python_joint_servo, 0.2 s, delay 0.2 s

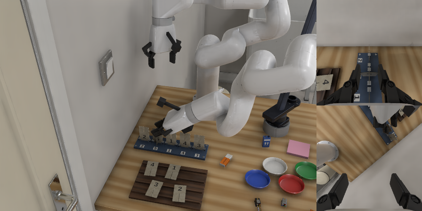R joints -54 -65 22 153 29 89 -129, 281 -368 1068, 12 10 -99, 99 -11 11, 89. L joints 50 40 15 118 20 -34 -21, 409 -237 885, 46 -66 -59, -82 -57 0, 39. Camera 1043 589 1740, -49 -64 -58, -78 63 -4
right.servo_j([-0.941, -1.130, 0.382, 2.671, 0.506, 1.554, -2.244])
right.gripper.move(0.089)
left.servo_j([0.871, 0.707, 0.268, 2.061, 0.351, -0.588, -0.369])
left.gripper.move(0.039)

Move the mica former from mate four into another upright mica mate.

left.servo_j([0.869, 0.721, 0.269, 2.058, 0.344, -0.603, -0.366])
left.gripper.move(0.056)
